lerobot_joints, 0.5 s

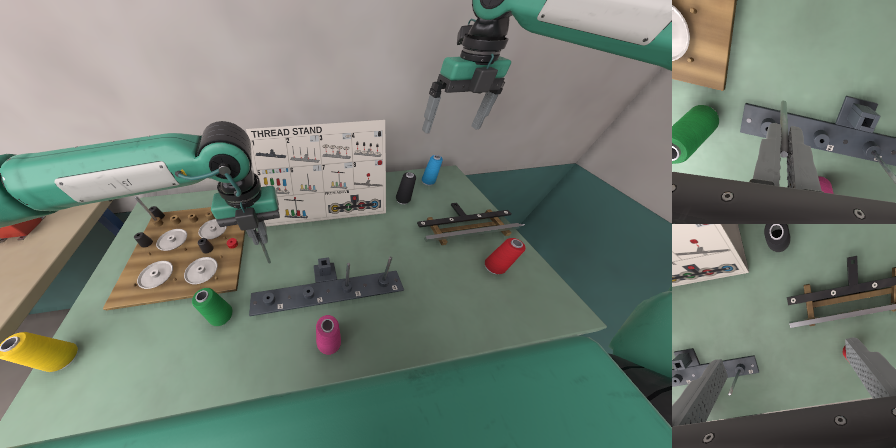R joints 131 52 -116 92 114 -97 36, 585 -352 1102, 0 0 -100, 0 -100 0, 110. L joints 96 36 -88 120 -84 93 -92, 467 103 935, 1 1 -100, 7 -100 -1, 7. Torso joints 534. Base. Camera 133 -14 1323, 66 -11 -74, -16 -99 0
{"right_j1.pos": 130.9, "right_j2.pos": 51.5, "right_j3.pos": -115.7, "right_j4.pos": 91.8, "right_j5.pos": 114.4, "right_j6.pos": -97.0, "right_j7.pos": 36.2, "right_grip.pos": 100, "left_j1.pos": 95.7, "left_j2.pos": 35.8, "left_j3.pos": -88.0, "left_j4.pos": 119.7, "left_j5.pos": -83.9, "left_j6.pos": 92.6, "left_j7.pos": -91.9, "left_grip.pos": 6, "t1.pos": 533.8, "forward.pos": 0.0, "left.pos": 0.0, "turn_left.pos": 0.0}

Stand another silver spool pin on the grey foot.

{"right_j1.pos": 130.9, "right_j2.pos": 51.6, "right_j3.pos": -115.7, "right_j4.pos": 91.9, "right_j5.pos": 114.4, "right_j6.pos": -96.9, "right_j7.pos": 36.2, "right_grip.pos": 100, "left_j1.pos": 94.0, "left_j2.pos": 22.9, "left_j3.pos": -89.6, "left_j4.pos": 123.5, "left_j5.pos": -86.4, "left_j6.pos": 89.8, "left_j7.pos": -78.8, "left_grip.pos": 0, "t1.pos": 534.6, "forward.pos": 0.0, "left.pos": 0.0, "turn_left.pos": 0.0}
